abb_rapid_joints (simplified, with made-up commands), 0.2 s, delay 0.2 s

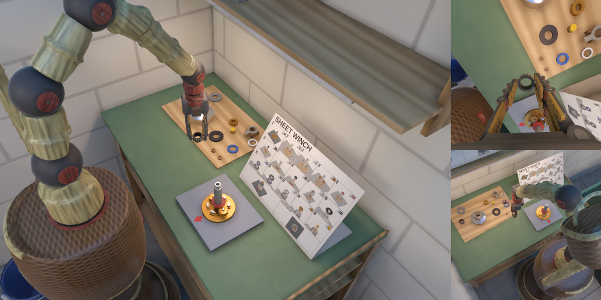R joints -17 7 33 103 1 36 125, 501 147 160, 0 2 -100, 95 -33 0, 39. Torso joints 232. Base. Camera 128 -777 1104, 33 61 -72, 88 -47 0
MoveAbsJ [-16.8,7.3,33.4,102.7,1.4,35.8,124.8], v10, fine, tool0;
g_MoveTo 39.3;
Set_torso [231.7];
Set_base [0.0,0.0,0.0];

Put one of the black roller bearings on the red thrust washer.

MoveAbsJ [-5.4,1.4,33.1,107.8,0.4,37.5,114.1], v300, fine, tool0;
g_MoveTo 30.7;
Set_base [-0.1,0.0,0.0];
